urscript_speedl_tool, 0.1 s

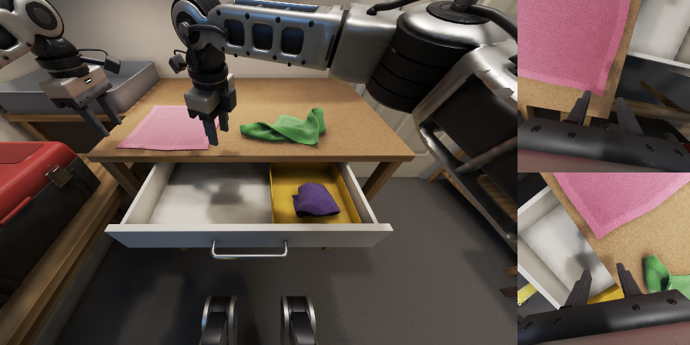R -97 242 357, -6 99 11, 34 -8 94, 45. L -381 240 387, 0 100 0, -2 0 -100, 45. Base. Head 0 47. Camera 424, 0 73 68, 100 0 0

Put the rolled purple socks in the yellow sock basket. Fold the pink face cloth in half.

speedl(in_tool([0.197, 0.026, 0.013, 0.02, 0.12, -0.87]), a=5) # right
rq_move(158) # right
speedl(in_tool([0.000, 0.000, 0.000, 0.00, 0.00, 0.00]), a=5) # left
rq_move(151) # left
set_base([0.000, 0.000, 0.00])
set_head([0.00, 0.00])
